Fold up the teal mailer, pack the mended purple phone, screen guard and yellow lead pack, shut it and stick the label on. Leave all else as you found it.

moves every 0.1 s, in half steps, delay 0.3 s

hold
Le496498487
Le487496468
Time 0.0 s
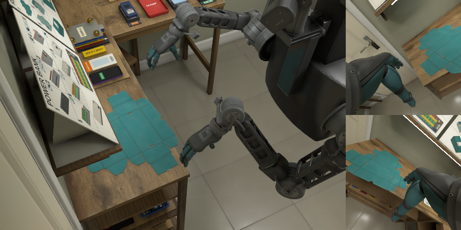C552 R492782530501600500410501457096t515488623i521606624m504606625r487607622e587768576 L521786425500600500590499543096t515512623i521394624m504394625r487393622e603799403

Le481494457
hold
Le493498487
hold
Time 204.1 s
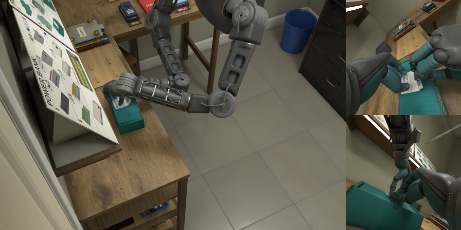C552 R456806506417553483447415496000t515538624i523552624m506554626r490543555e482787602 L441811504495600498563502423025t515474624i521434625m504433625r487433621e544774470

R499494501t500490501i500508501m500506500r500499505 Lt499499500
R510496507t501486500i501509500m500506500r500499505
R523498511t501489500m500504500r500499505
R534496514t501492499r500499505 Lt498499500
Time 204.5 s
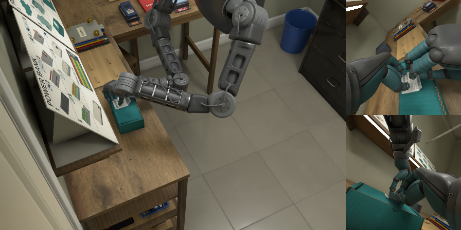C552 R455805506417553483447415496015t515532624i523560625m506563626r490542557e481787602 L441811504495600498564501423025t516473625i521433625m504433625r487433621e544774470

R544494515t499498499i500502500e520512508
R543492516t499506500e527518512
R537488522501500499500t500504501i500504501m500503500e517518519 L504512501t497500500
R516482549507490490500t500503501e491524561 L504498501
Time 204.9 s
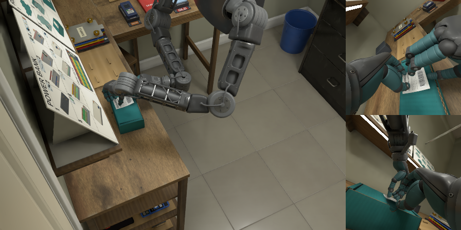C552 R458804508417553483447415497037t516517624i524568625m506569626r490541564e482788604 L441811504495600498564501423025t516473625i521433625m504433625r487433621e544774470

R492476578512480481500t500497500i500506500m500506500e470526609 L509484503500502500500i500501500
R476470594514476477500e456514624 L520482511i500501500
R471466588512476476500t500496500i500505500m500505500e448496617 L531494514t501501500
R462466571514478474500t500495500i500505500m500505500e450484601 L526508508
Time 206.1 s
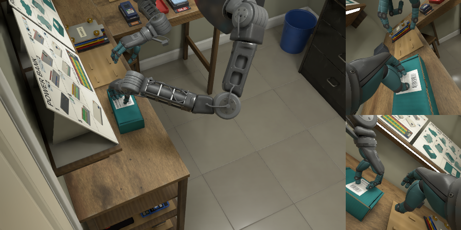C552 R444788541456587476424450458062t515508624i524585626m506585626r490541566e464785650 L447811506495600498563501422025t515473624i521434625m504433625r487433621e549775468

R503502500500500500500m500501500 L511516503
L497518500
L497518500
hold
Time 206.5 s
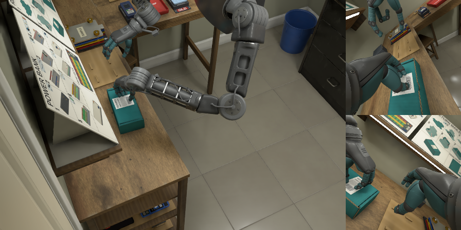C552 R439785544464591478422458453069t515504624i524589626m506589626r490541566e461781653 L453810508495600498563502422024t515473624i521434625m504433625r487433621e553775467

L503506500i500499500
L501488499
L505466491500498500500t500505500i500495500m500496500r500496500
L516450460504492504500i500496500
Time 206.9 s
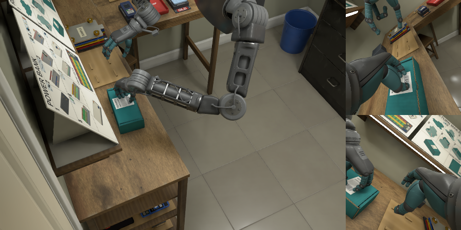C552 R439785544464590478423457453070t515504624i524589626m506589626r490541566e461781653 L452812508495600498563502422024t515473624i521433625m504433625r487433621e554775467

L528452430509486505500t500505500i500495500m500495500r500495500
L538460414511482505500t500505500i500495500m500494500r500494500
L539464410513480507500t500505500i500495500m500495500r500495500
L539466407511480508500t500508500i500493500m500493500r500493500
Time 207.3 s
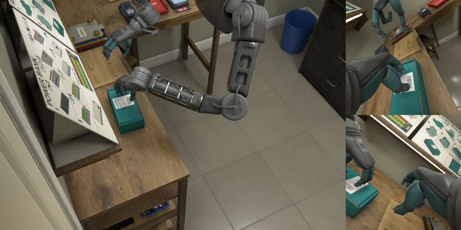C552 R439785544463590478423457453070t515504624i524589626m506589626r490541566e461781653 L453806505494600499565503424031t515476624i521430625m504430625r487430621e556773465

L539466407510482507500t500505500i500496500m500496500r500496500
L539466407510482507500t500508500i500492500m500492500r500492500
L535468414510482507500
L523480447507488504500
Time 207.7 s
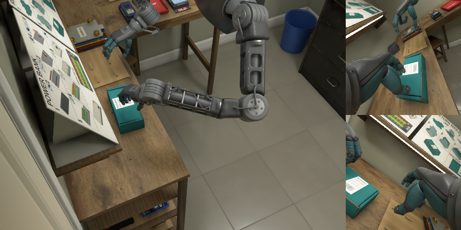C552 R439785544464590478423457453070t515504624i524589626m506589626r490541566e461781653 L461797486488599507575513435044t515483624i521423625m504423625r487423621e572766458

hold
hold
hold
L472518540494512492500t500494500i500505500m500505500r500505500
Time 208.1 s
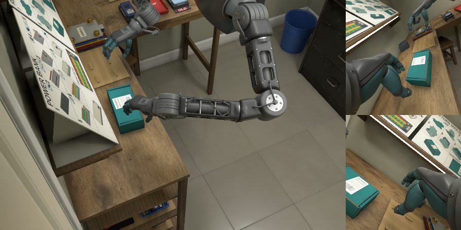C552 R439785544464591478423457453070t515504624i524589626m506589626r490541566e461781653 L469791469483598512581521446059t515490624i521416625m504416625r487415621e583759456

L445534580490524485500t500488500i500511500m500511500r500511500
L427540602488528483500t500498500i500501500m500501500r500506500
L431540600488528483500t501492499i500504499m500501499r500505500
L440540594490526485500t500497500i500505500m500505500r500504500
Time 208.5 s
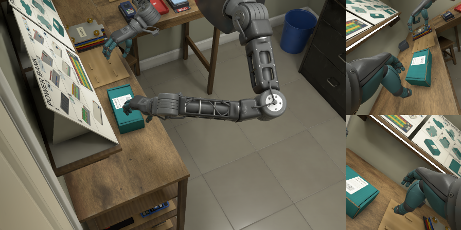C552 R440785544464591478423458453070t515504624i524589626m506589626r490541566e461781653 L467793472485598511580518443058t515489624i521417625m504417625r487416621e580761456

L445542586491522486500i500502500m500502500r500503500
L456544572494514492500t501486497i500508499m500505499r500504500
L471542553497506497500t500496500i500505500m500505500r500505500
L488536527t500498500m500504500r500505500
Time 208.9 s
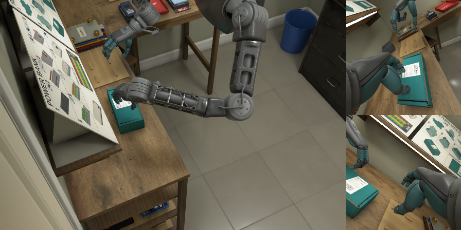C552 R439785544463590478423457453070t515504624i524589626m506589626r490541566e461781653 L453801493499600504567504426042t515480624i521424625m504423625r487425621e555769462

L497526509t499502502i500503501m500504501
L500520500t500499500i500501500m500501500
L500518500t501486497i500508498m500504499
L503518497t502475492i499514496m500507499
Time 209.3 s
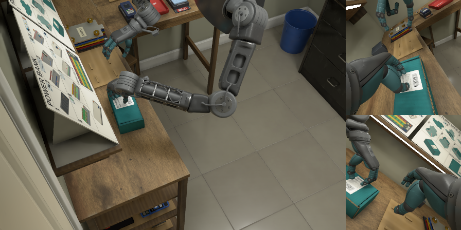C552 R439785544463590478423457453070t515504624i524589626m506589626r490541566e461781653 L446810505504600501562498422030t515474624i521430625m504429625r487431621e544773468

L506512494t502479493
L508498494t499513503i500494502m499499502
R501500499 L513482498i501490503m499496503
L528482508m500495503
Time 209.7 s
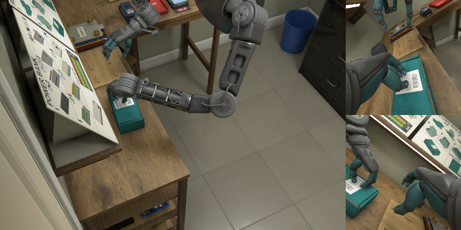C552 R439785544463590478423457453070t515504624i524589626m506589626r490541566e461781653 L445812506502600502562500422010t516461621i521438624m504434623r487432621e544774469

L541494515m500499501
L533510512
L513516504m500501499
L500518500
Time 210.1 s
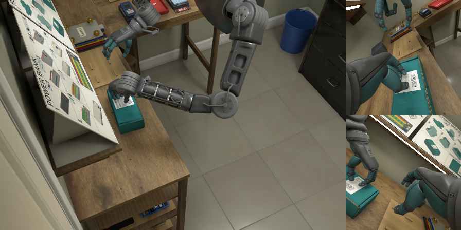C552 R439785544464590478423457453070t515504624i524589626m506589626r490541566e461781653 L448810506503600501562499422024t515472624i521433625m504432626r487432621e547773467

L497518500
L501516499
L503512497m500497502
L504492496m500496502
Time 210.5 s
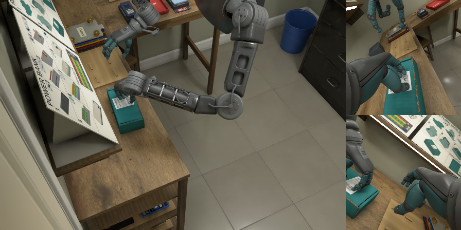C552 R439785544463590478423457453070t515504624i524589626m506589626r490541566e461781653 L453812508503600501562499422025t515474624i521433625m504434624r487432621e551774467

L505468489500498500500t500505500i499492501m500491502r500495500
L516450463503492506500i500494500
L528450433506486508500t500505500i500495500m500495500r500495500
L538458414507482510500t500507500i500494499m500494499r500493500
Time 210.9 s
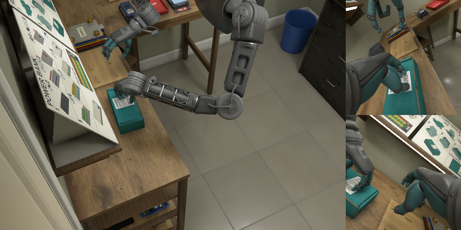C552 R439785544464590478423457453070t515504624i524589626m506589626r490541566e461781653 L453812507503600502562499422026t515474624i521433625m504433625r487432621e551774467

L539462410509480511500i500495500m500496499r500495500
L539464410509480511500t500510500i500491500m500491500r500491500
L539464410507480513500t500505500i500495500m500496500r500495500
L539464410507480513500t500511500i500489500m500490500r500489500
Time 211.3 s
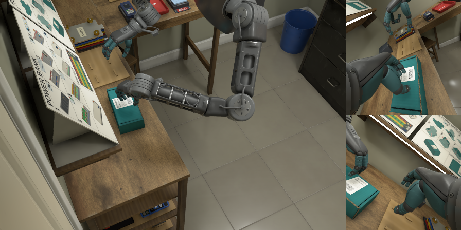C552 R439785544464590478423457453070t515504624i524589626m506589626r490541566e461781653 L458801495497600505569506428040t515480624i521426625m504425626r487425621e561769461

L537466416509482511500i500492500
L522480449504488507500m500494500
L507494481
L500500500500500500500
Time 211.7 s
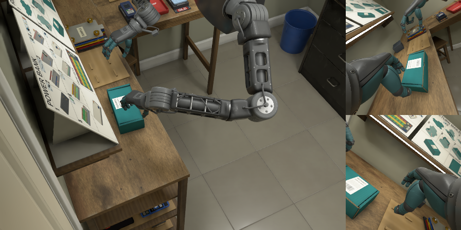C552 R439785544464590478423457453070t515504624i524589626m506589626r490541566e461781653 L466793475487599510578517440059t515490624i521416625m504416625r487416622e578762456

L499500501
hold
hold
hold
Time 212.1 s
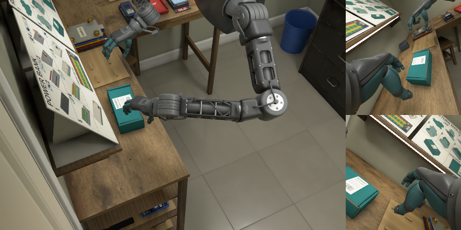C552 R439785544464590478423457453070t515504624i524589626m506589626r490541566e461781653 L469791469483598512581521445070t515496624i521411625m504411625r487410621e583759455

hold
hold
hold
hold
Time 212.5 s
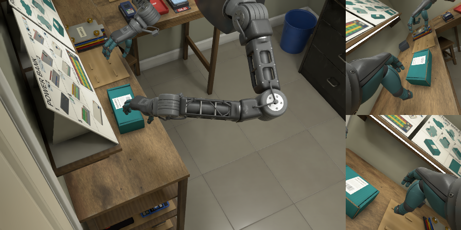C552 R439785544464590478423457453070t515504624i524589626m506589626r490541566e461781653 L469791469483598512581521445070t515496624i521411625m504411625r487410621e583759455

hold
hold
hold
hold
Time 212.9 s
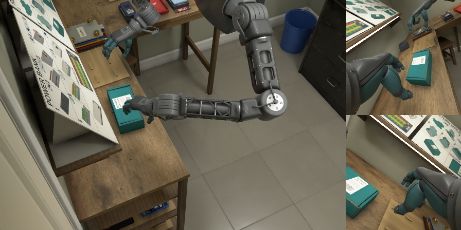C552 R439785544464590478423457453070t515504624i524589626m506589626r490541566e461781653 L469791469483598512581521445070t515496624i521411625m504411625r487410621e583759455

hold
hold
hold
hold
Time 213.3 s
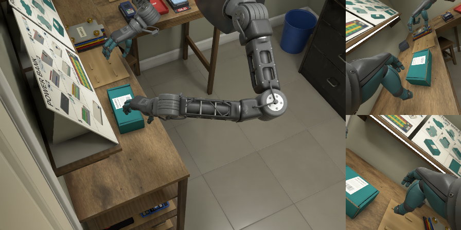C552 R439785544464590478423457453070t515504624i524589626m506589626r490541566e461781653 L469791469483598512581521445070t515496624i521411625m504411625r487410621e583759455

done
